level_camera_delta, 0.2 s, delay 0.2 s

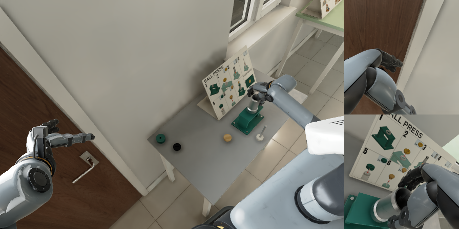R 364 881 687, 2 100 -1, -44 2 90, 60, tips 16 8 123, 27 85 125, 6 85 125, -13 41 66. L -308 421 259, 29 66 69, 94 -5 -35, 96, tips 17 13 122, 29 -106 123, 6 -107 125, -18 -107 121. Camera 1102, -8 82 57, 99 10 0

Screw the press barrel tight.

R501501498499398502499t500500500i500500500r500500500 L500500500500500500500t500500500i500500500m500500500
